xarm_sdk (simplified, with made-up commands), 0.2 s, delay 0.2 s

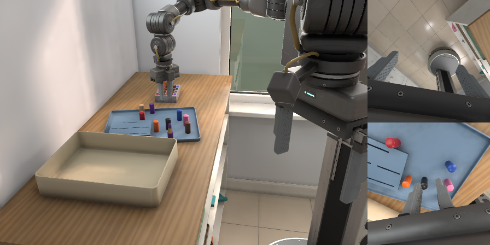R 403 -516 991, 0 -1 -100, -97 -23 0, 27. L 563 394 1259, 0 0 -100, 0 -100 0, 110. Base. Camera 868 658 1519, -37 -81 -46, -90 43 -3
right.set_servo_cartesian([402.7, -515.7, 991.4, 179.9, -0.4, -76.8])
right.set_gripper_position(207)
left.set_servo_cartesian([562.7, 393.8, 1259.3, -180.0, 0.0, 0.0])
left.set_gripper_position(850)
base.move(0.0, 0.0, 0.0)

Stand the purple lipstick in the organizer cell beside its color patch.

right.set_servo_cartesian([435.0, -417.9, 985.6, 179.9, 0.0, -76.8])
left.set_servo_cartesian([562.6, 393.5, 1259.4, -180.0, 0.0, 0.0])
base.move(0.1, 0.0, 0.0)
